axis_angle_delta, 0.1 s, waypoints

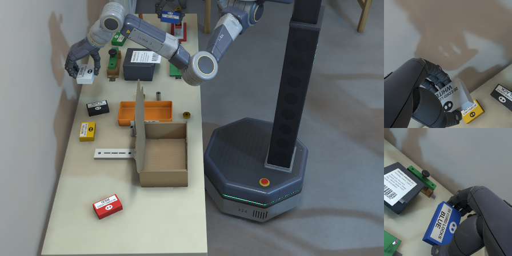R 406 65 176, 19 7 -98, 91 37 21, 70, tips 15 5 124, 21 90 126, 3 90 126, -12 89 122, -27 85 111. L 517 562 236, 0 0 -100, -97 -23 0, 43, tips 15 -16 124, 21 -74 125, 4 -74 126, -13 -74 122, -28 -71 109. Base. Camera -162 1611 1140, 21 -69 -69, -96 -30 0

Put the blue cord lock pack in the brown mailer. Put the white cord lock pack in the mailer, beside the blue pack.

right position: 0.0 -0.1 0.0; gripper: 5.6; thumb: 0.0 1.4 0.0; index: 0.0 -0.8 0.0; middle: 0.1 -0.5 0.0; ring: 0.0 -0.2 0.0; little: -0.1 0.2 -0.1
left position: 0.0 -0.1 0.1; rotation: -0.37 -0.41 -0.83 0.7; gripper: 2.9; thumb: 0.0 -1.3 -0.2; index: 0.0 0.7 -0.1; middle: -0.1 0.4 -0.1; ring: 0.0 0.3 0.0; little: 0.0 0.0 0.0
base: -0.2 0.8 0.3
